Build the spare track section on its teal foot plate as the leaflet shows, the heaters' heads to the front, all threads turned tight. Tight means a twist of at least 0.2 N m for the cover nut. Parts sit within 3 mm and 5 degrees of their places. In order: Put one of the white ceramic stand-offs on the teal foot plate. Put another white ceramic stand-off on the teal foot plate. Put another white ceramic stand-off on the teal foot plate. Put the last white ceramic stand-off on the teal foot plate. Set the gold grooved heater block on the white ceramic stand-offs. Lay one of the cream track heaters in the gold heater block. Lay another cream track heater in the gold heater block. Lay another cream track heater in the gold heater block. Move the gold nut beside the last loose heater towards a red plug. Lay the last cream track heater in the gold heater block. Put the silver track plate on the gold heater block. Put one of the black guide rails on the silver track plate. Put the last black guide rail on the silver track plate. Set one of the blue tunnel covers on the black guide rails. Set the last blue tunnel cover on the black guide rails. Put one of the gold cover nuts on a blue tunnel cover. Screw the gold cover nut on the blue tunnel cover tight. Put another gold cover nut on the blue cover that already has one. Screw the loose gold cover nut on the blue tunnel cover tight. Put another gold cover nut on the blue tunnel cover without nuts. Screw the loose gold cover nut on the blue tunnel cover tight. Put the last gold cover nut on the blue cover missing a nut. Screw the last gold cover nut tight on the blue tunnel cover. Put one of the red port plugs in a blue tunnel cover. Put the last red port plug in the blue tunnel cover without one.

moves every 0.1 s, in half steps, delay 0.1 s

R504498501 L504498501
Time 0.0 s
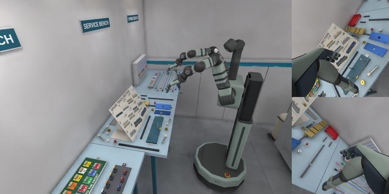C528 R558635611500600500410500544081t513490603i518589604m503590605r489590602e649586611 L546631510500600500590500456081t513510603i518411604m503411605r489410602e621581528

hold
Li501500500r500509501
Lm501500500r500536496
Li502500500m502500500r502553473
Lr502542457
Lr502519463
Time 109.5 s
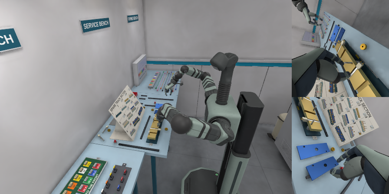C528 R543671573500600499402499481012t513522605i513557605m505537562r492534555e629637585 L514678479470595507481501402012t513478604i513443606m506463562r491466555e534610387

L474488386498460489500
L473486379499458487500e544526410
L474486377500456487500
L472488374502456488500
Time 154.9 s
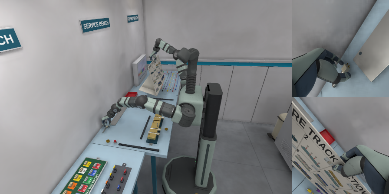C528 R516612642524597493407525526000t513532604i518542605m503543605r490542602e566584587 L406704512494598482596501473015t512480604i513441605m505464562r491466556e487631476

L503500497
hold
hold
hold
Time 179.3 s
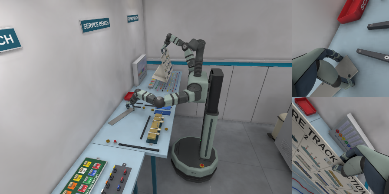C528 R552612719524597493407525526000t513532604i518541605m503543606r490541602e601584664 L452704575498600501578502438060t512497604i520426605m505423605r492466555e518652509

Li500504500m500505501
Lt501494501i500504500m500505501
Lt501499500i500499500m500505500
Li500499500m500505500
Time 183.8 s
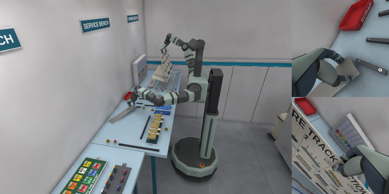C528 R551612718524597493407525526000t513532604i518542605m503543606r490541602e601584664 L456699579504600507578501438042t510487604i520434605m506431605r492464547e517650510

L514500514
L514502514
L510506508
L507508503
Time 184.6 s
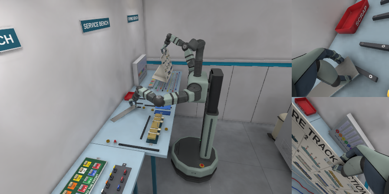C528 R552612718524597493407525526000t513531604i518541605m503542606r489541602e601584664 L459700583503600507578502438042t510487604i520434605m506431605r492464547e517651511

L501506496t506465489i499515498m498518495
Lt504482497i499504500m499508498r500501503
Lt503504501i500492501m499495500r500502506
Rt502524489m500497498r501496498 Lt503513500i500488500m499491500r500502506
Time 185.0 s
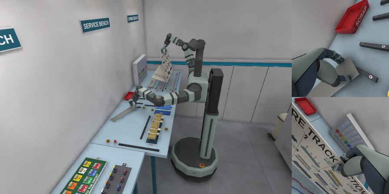C528 R552612719524597493407525526000t513531604i518541605m504542606r489541602e601584664 L459700583503600507578502438042t510487604i520433605m506430605r492465549e517651511

Lt503516500i500486499m499490500r500500505
Lt502516499r500500503
Lt501506500i500498500m500498500
Lt500499500
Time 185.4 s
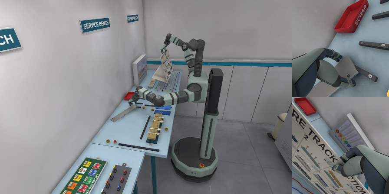C528 R551612719524597493407525526000t513531604i518541605m504542605r489541602e601584664 L459701583504600507578501437068t513501604i520420605m505421605r492466555e517651510

L503492497m500501500
L503484499i500501500
L503478499
L503476499
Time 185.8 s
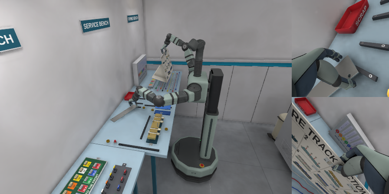C528 R552612718524597493407525526000t513531604i518541605m504542605r489541602e601584664 L459699583504600507578502438066t513500604i520421605m505421605r492466555e517650510

L501480498
hold
hold
L503500497
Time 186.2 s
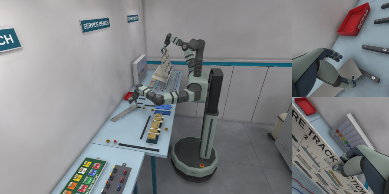C528 R552612719524597493407525526000t513531604i518541605m504542605r489541602e601584664 L459696583504600507578502438066t513500604i520421605m505421605r492466555e517648511

hold
hold
L495482490t499502500i500499500m500499500
L484468479499502502500
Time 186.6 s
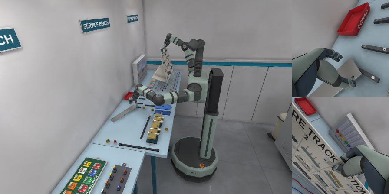C528 R551612719524597493407525526000t513531604i518541605m504542605r489541602e601584664 L459696583504600507578502438066t513500604i520421605m505421605r492466555e517648511

L461480451499504502500i500499500
L436500425499506502500e499496502
L426510412499506504500e497500514
L430516418499508504500
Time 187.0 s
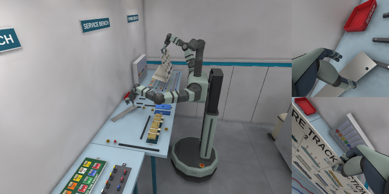C528 R552612719524597493407525526000t513531604i518541605m504542605r489541602e601584664 L448693571502600506576502435069t512502604i520420605m505420605r492466555e517645511

L452524441
L475526465499502504500
L491518484
hold
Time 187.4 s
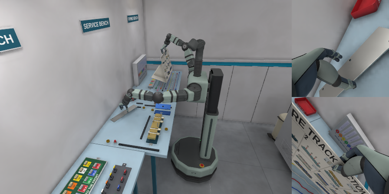C528 R551612719524597493407525526000t513531604i518541605m504542605r489541602e601584664 L438698560501600505574503432069t512502604i520420605m505420605r492466555e516646515

hold
hold
hold
hold
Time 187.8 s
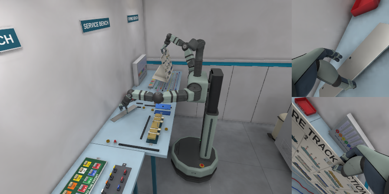C528 R552612718524597493407525526000t513531604i518541605m504542605r489541602e601584664 L438699560500600505574503432069t512502604i520420605m505420605r492466555e516646515

hold
L504500500
hold
hold
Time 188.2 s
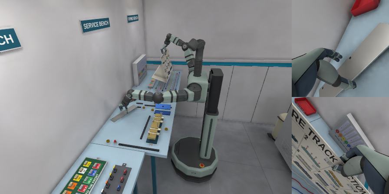C528 R551612718524597493407525526000t513531604i518541605m504542605r489541602e601584664 L438699560500600505574503433069t512502604i520420605m505420605r492466555e516646515

hold
L503508499
L503518499499500497500
L503524499
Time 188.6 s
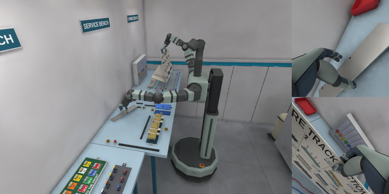C528 R552612718524597493407525526000t513531604i518541605m504542605r489541602e601584664 L437700560500600505574503433069t512502604i520420605m505420605r492466555e516646516

L503522499
L504512500
hold
hold
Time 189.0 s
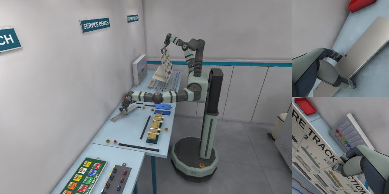C528 R551612719524597493407525526000t513531604i518541605m504542605r489541602e601584664 L437704560502600504574502432069t512502604i520420605m505420605r492466555e516648517

hold
Rm500498499r501496498
Lt500496500i500503500m500504500
Lt500495500i500505500m500505500
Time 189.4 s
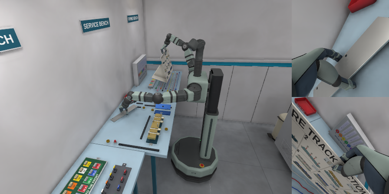C528 R551612718524597493407525526000t513531604i518541605m503542605r489541602e601584664 L437704560501600504574502433069t512502604i520420605m505420605r492466555e516648517

Lt500495500m500505500
Lt500495500i500505500m500505500
Lt500495500i500505500m500505500
Lt500495500i500505500m500505500
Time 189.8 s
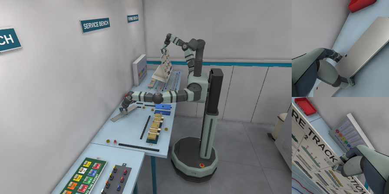C528 R551612718524597493407525526000t513531604i518541605m503542605r489541602e601584664 L437704560501600504574502433058t512496605i520426605m505426605r492466555e516648517

Li500502500m500502500
Lt501485499i500506500m500506499r500500498
Lt502475497i499511499m500511498
Lt502473496i499513499m500513497r500500497
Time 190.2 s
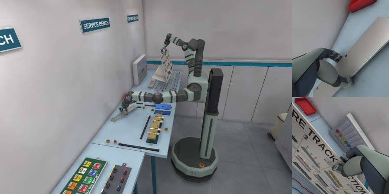C528 R551612718524597493407525526000t513531604i518541605m503542605r489541602e601584664 L437704560501600504574502433054t513494604i520428605m505428605r492466554e516648517

Lt502473495i499515498m500515497
Li499515499r500500498
Lr500500498
Li499514499r500500498
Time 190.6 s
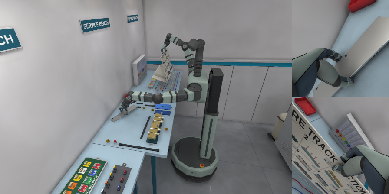C528 R551612718524597493407525526000t513531604i518541605m503542605r489541602e601584664 L437704560502600504574502432052t513493604i520428605m506428605r492466552e516648517

L504492500
L504478500r500500498
L508458495
L515436489499498502500
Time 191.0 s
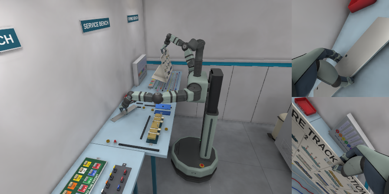C528 R551612718524597493407525526000t513531604i518541605m503542605r489541602e601584664 L437703560502600504574501432052t513493604i520428605m506428605r492466550e516647517

L536434473499494502500r500499499
L558450453500490500500e522510406
L571466437500486500500e534520397
L572474433500486500500e542508405
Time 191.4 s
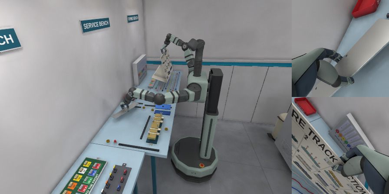C528 R552612719524597493407525526000t513531604i518541605m503542605r489541602e601584664 L446692553501600504578501437052t513493604i520428605m506428605r492465548e522646497

L573474437500488500500r500499499e544504416
L576474441498488499500e547502426
L575472443497488501500
L574474440500488500500
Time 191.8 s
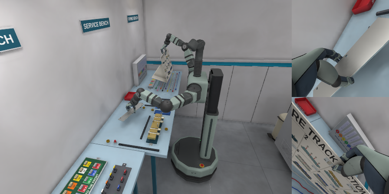C528 R551612718524597493407525526000t513531604i518541605m503542605r489541602e601584664 L461688538500600503584501445052t513493604i520428605m506428605r492464547e533647479

L572474439500488500500
L573474437500486500500
L574474440500486500500
L574474440498488499500
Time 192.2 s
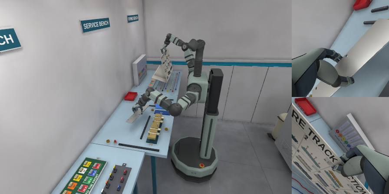C528 R551612718524597493407525526000t513531604i518541605m503542605r489541602e601584664 L477684525499600503589502454052t513493604i520428605m506428605r492464547e548645466

L574474440498488499500
L572474439500486500500
L572474439500486500500
L573474437498488499500
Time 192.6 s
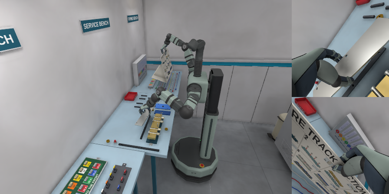C528 R551612718524597493407525526000t513531604i518541605m503542605r489541602e601584664 L493679511499600502593502463052t513493604i520428605m506428605r492464547e564645458

L571482441498488499500e581498479
L565494447500488500500
L546508462501492498500
L522524482t500473496e543492495
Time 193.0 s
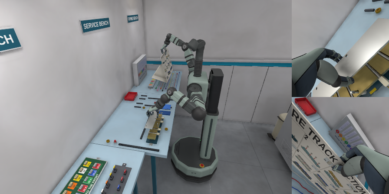C528 R551612718524597493407525526000t513531604i518541605m503542605r489541602e601584664 L507678499499600502596501472052t513493604i520428605m506429605r492464547e582645454

L507526498498500499500
L502512501
hold
Lt502472495
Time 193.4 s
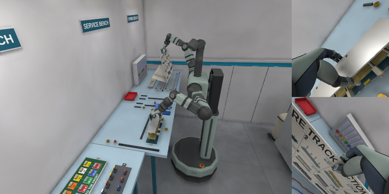C528 R551612718524597493407525526000t513531604i518541605m503542605r489541602e601584665 L508683498500600501596501472052t512494605i520429605m506429605r492464547e585644454

hold
L504492501
hold
L500500504502498501500
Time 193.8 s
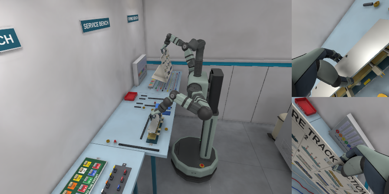C528 R551612718524597493407525526000t513531604i518541605m503542605r489541602e601584664 L508683498500600501596501473052t512494605i520429605m506429605r492464547e585644454

L500506504504496500500
L501508503
L502506501
hold
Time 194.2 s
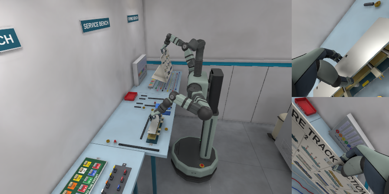C528 R551612718524597493407525526000t513531604i518541605m503542605r489541602e601584664 L508685498500600503597501474052t512494605i520429605m506429605r492464547e585644454

hold
Lt503472495m499514497
hold
hold
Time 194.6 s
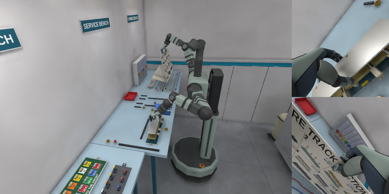C528 R551612718524597493407525526000t513531604i518541605m503542605r489541602e601584664 L508686498500600503597501474052t512494605i520429605m505429605r492464547e586644454

hold
hold
L501494503
hold
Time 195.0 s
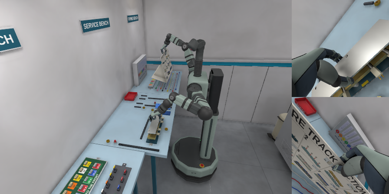C528 R551612718524597493407525526000t513531604i518541605m503542605r489541602e601584664 L508686498500600503597501474052t512494605i520429605m505429605r492464547e585644454

hold
hold
L504508500502500501500
L505524498504500501500
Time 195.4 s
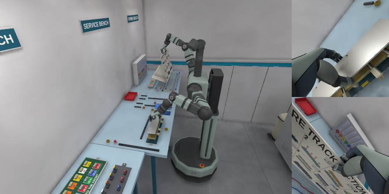C528 R551612718524597493407525526000t513531604i518541605m503542605r489541602e601584664 L507686499500600503597501474052t512494605i520429605m505429605r492464547e585644454

L505530498
L505528498
L503516499
hold
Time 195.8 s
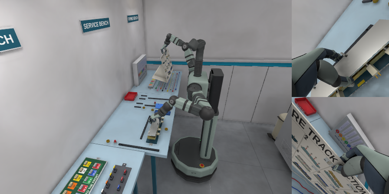C528 R551612718524597493407525526000t513531604i518541605m503542605r489541602e601584665 L508693498500600505597502474052t512493604i520429605m505429605r492464547e588644453

hold
hold
hold
L504498500502500507500
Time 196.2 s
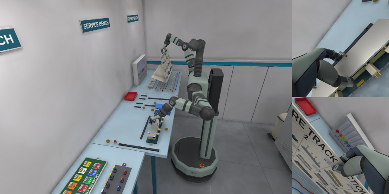C528 R551612718524597493407525526000t513531604i518541605m503542605r489541602e601584664 L508693498499600505597502474052t512493604i520429605m505428605r492464547e588644453

L507500498504502512500
L507500498503502510500
hold
hold
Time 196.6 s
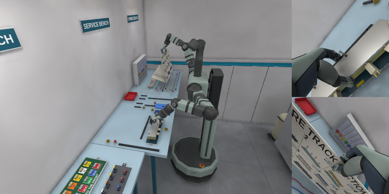C528 R552612718524597493407525526000t513531604i518541605m503542605r489541602e601584664 L508694498493600507596509473052t513493604i520428605m505428605r492464547e593645454

hold
L504502501t501486499i500507500m500507499
Lt500499500i500501500m500501500
Lt500501500i500499500m500499500
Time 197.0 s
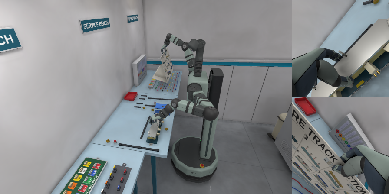C528 R551612718524597493407525526000t513531604i518541605m503542605r489541602e601584665 L508694498493600507596509473053t513493604i520428605m505428605r492464547e593645454

hold
Lt500501500i500499500
L503500499m500499500
Lt500505500i500496500m500496500
